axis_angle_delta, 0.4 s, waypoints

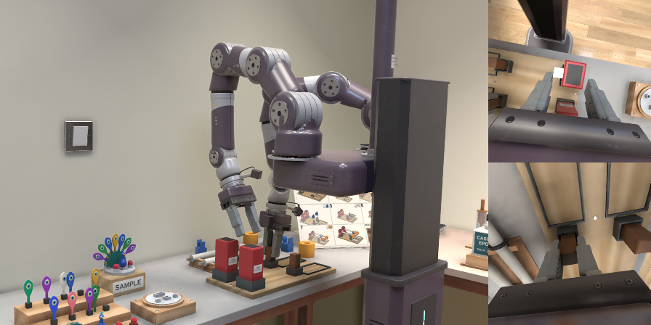R 315 -15 61, 0 13 -99, -100 0 0, 26. L 240 164 169, -49 0 -87, 0 100 0, 53. Base. Camera -815 1225 509, 71 -70 -10, -70 -71 2

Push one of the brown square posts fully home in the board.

right position: -0.1 0.2 -1.4; rotation: -0.96 -0.18 -0.20 1.4; gripper: 1.6
left position: 0.0 0.0 0.0
base: 0.0 0.0 0.0
